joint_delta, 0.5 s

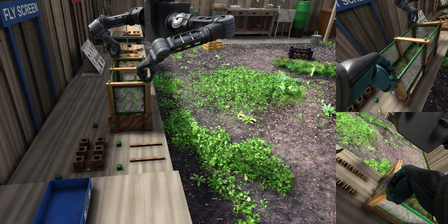R joints 66 56 -71 124 115 -92 -85, 311 -158 1034, 2 1 -100, -89 46 -1, 17, tips 15 28 124, 24 59 124, 5 61 124, -10 43 56. L joints 39 98 -51 113 131 -61 -52, 380 378 1038, -21 -14 -97, -51 86 -1, 18, tips 17 -29 124, 24 -62 125, 7 -62 125, -10 -43 55. Torso joints 400. Base. Camera 1021 1396 1481, -54 -70 -47, -80 60 2

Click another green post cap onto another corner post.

R518496512498522485514532t500486500i500523500m500516501r500497507 L513501520499500472522541t499518500i500480500m500476500r500503507 B500500500
